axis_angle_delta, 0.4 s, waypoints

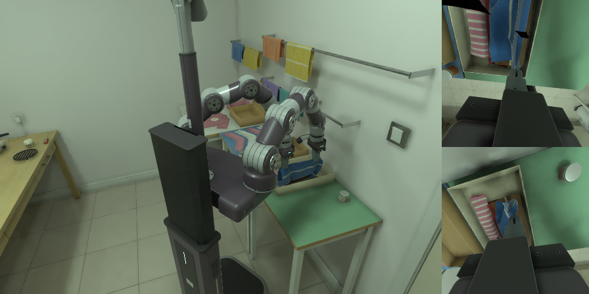R 573 -184 157, 9 -5 -99, -56 -83 -1, 2. L 423 -89 156, 6 -4 -100, -55 -83 0, 2. Base. Camera -573 -630 927, 61 61 -50, 68 -73 -6

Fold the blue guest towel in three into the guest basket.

right position: 1.1 1.9 2.4; rotation: -0.66 -0.66 0.36 1.5; gripper: 0.3
left position: 1.1 1.9 2.3; rotation: 0.40 0.91 -0.03 0.6; gripper: 0.3
base: 0.0 0.0 0.0
